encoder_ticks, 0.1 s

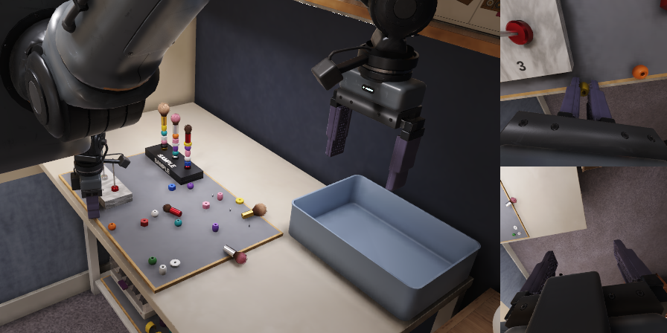R joints 2 132 6 126 -68 38 135, 344 -409 485, 0 0 -100, 0 -100 0, 94. L joints 64 61 -123 117 -41 -34 -66, 237 306 24, 0 0 -100, -34 -94 0, 16. Torso joints 687. Base. Camera -151 -746 792, 57 66 -49, 78 -62 7
2076,3548,2116,3480,1271,2476,3580,94,2777,2747,647,3379,1582,1664,1296,16,687,0,0,2048

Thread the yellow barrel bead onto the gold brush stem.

2076,3548,2116,3480,1272,2476,3580,94,2800,2777,652,3409,1554,1669,1288,13,687,0,0,2048
